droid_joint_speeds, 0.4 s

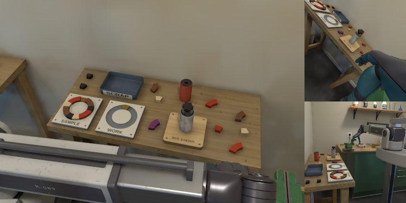R joints 100 93 144 37 -98 -97, 47 -599 163, 0 0 -100, 100 0 0, 93, tips 15 -10 122, 23 103 119, 6 105 123, -9 32 82, -20 33 75. Torso joints 715. Base. Camera -318 -426 883, 70 2 -71, 0 -100 -2

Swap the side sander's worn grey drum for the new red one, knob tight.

[-0.08, 0.02, -0.042, 0.02, 0.16, 0.24, 0.09, 0.000, 0.020, 0.000, 0.000, -0.018, 0.007, 0.002, -0.021, 0.000, -0.001, 0.000, -0.003, 0.001, -0.002, -0.004, 0.000, 0.000, 0.000, 0.000]
